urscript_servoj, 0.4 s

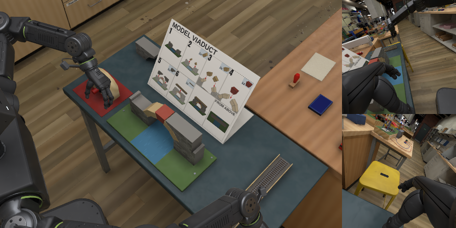R joints 102 39 -124 58 -108 69 -73, 663 -447 81, 17 4 -99, 21 -98 0, 80, tips 12 -7 104, 20 86 105, 5 86 105, -9 34 55, -18 32 50. L joints 128 79 -122 128 125 -56 -7, 361 185 183, -30 -22 -93, -60 80 1, 72, tips 12 3 104, 20 -81 105, 6 -82 105, -9 -34 55, -18 -33 50. Torso joints 635. Base. Camera 292 -610 1177, 23 52 -82, 91 -42 -1
servoj([1.7736, 0.6890, -2.1696, 1.0057, -1.8768, 1.1991, -1.2793]) # right
rq_move(1) # right
set_thumb([0.012, -0.007, 0.104]) # right
set_index([0.020, 0.086, 0.105]) # right
set_middle([0.005, 0.086, 0.105]) # right
set_ring([-0.009, 0.034, 0.055]) # right
set_little([-0.018, 0.032, 0.050]) # right
servoj([2.2408, 1.3817, -2.1305, 2.2276, 2.1817, -0.9825, -0.1256]) # left
rq_move(28) # left
set_thumb([0.012, 0.003, 0.104]) # left
set_index([0.020, -0.081, 0.105]) # left
set_middle([0.006, -0.082, 0.105]) # left
set_ring([-0.009, -0.034, 0.055]) # left
set_little([-0.018, -0.033, 0.050]) # left
set_torso([0.635])
set_base([0.000, 0.000, 0.0000])

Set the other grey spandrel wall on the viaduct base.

servoj([1.7828, 0.7100, -2.1724, 1.0294, -1.8833, 1.1956, -1.2739]) # right
rq_move(2) # right
set_little([-0.018, 0.032, 0.049]) # right
servoj([2.2517, 1.3807, -2.1259, 2.2505, 2.1696, -0.9783, -0.0946]) # left
set_base([0.037, 0.058, 0.1372])
